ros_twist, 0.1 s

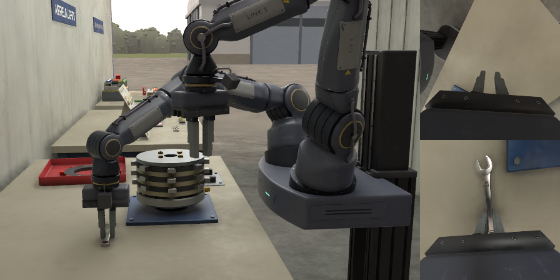R 592 91 835, 0 0 -100, -100 2 0, 12. L 377 320 1087, 0 0 -100, 86 51 0, 21. Base. Camera 464 1305 1289, -10 -98 -18, -99 11 0

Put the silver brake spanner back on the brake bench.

right_twist: {linear: {x: -0.001, y: 0.004, z: -0.003}, angular: {x: 0.00, y: 0.00, z: 0.00}}
right_gripper: {position: 0.000}
left_twist: {linear: {x: 0.000, y: 0.000, z: 0.000}, angular: {x: 0.00, y: 0.00, z: 0.00}}
left_gripper: {position: 0.021}
cmd_vel: {linear: {x: 0.000, y: 0.000}, angular: {z: 0.00}}
